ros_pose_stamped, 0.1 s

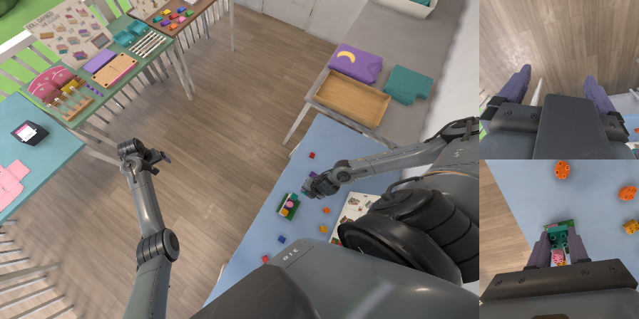R 116 -376 905, 0 -1 -100, -93 -36 0, 31. L 607 188 980, 0 0 -100, 0 -100 0, 94. Base. Camera 205 -28 1731, 27 -17 -95, -53 -85 0
right_pose: {position: {x: 0.1165, y: -0.3763, z: 0.9054}, orientation: {x: 0.824, y: -0.566, z: 0.003, w: 0.003}}
right_gripper: {position: 0.0305}
left_pose: {position: {x: 0.6069, y: 0.1880, z: 0.9795}, orientation: {x: -1.000, y: 0.000, z: 0.000, w: 0.000}}
left_gripper: {position: 0.0940}
base: {forward: 0.0000, left: 0.0000, turn_left: 0.000}

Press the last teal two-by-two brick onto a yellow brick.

right_pose: {position: {x: 0.1031, y: -0.3242, z: 0.9014}, orientation: {x: 0.828, y: -0.560, z: 0.002, w: 0.003}}
right_gripper: {position: 0.0004}
left_pose: {position: {x: 0.6068, y: 0.1882, z: 0.9795}, orientation: {x: -1.000, y: 0.000, z: 0.000, w: 0.000}}
base: {forward: -0.0001, left: 0.0000, turn_left: 0.000}
